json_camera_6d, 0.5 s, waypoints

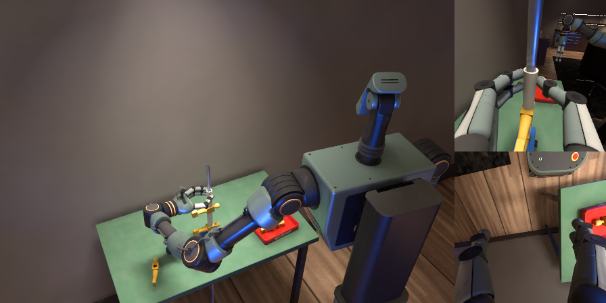R 464 188 1805, 0 78 62, -95 20 -25, 126, tips 0 -75 146, 12 74 147, -12 74 147. L -74 167 1654, 81 -26 52, 58 50 -65, 16, tips 0 17 145, 12 -16 146, -12 -17 146. Base. Camera 1422, 0 -78 -62
{"right": {"position": [0.464, 0.188, 1.805], "rotation": [0.317, 0.589, -0.743, -0.948, 0.197, -0.249], "gripper": 0.126, "thumb": [0.000, -0.075, 0.146], "index": [0.012, 0.074, 0.147], "middle": [-0.012, 0.074, 0.147]}, "left": {"position": [-0.074, 0.167, 1.654], "rotation": [0.089, -0.826, -0.557, 0.579, 0.498, -0.646], "gripper": 0.016, "thumb": [0.000, 0.017, 0.145], "index": [0.012, -0.016, 0.146], "middle": [-0.012, -0.017, 0.146]}, "base": [0.000, 0.000, 0.000]}

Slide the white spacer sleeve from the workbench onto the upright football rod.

{"right": {"position": [0.464, 0.188, 1.805], "rotation": [0.317, 0.589, -0.744, -0.948, 0.196, -0.249], "gripper": 0.126, "thumb": [0.000, -0.075, 0.146], "index": [0.012, 0.074, 0.147], "middle": [-0.012, 0.074, 0.147]}, "left": {"position": [-0.074, 0.170, 1.656], "rotation": [0.088, -0.827, -0.555, 0.584, 0.494, -0.644], "gripper": 0.003, "thumb": [0.000, 0.016, 0.145], "index": [0.012, -0.015, 0.146], "middle": [-0.012, -0.016, 0.146]}, "base": [0.000, 0.000, 0.000]}
